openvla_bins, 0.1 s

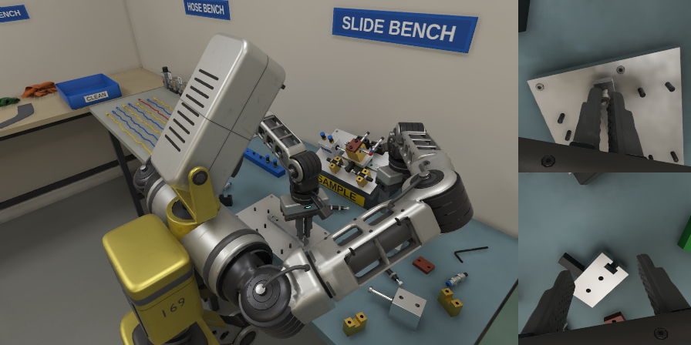R 364 86 864, 6 83 55, 94 -24 25, 62. L 117 159 843, 6 83 55, -97 18 -15, 9. Base. Camera 659, -6 -83 -55

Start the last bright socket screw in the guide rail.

128 128 128 128 128 128 144 128 129 129 128 128 128 0 128 128 128
